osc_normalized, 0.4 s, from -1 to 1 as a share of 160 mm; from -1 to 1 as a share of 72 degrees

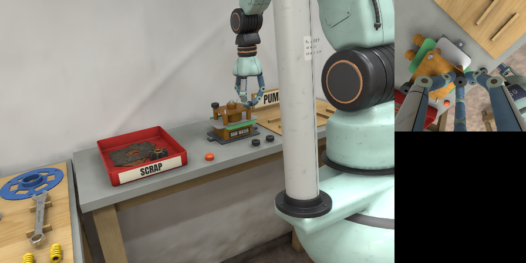R 386 -1 112, -1 1 -100, -99 -17 1, 19, tips 0 -17 146, 15 9 146, -16 9 146. Base. Camera -411 515 408, 86 -35 -38, -41 -91 -9

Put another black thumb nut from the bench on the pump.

[-0.001, -0.002, 0.000, 0.000, -0.001, 0.123, 0.91, 0.000, -0.118, 0.063, 0.154, 0.080, 0.094, -0.140, 0.097, 0.088, 0.000, 0.000, 0.000]
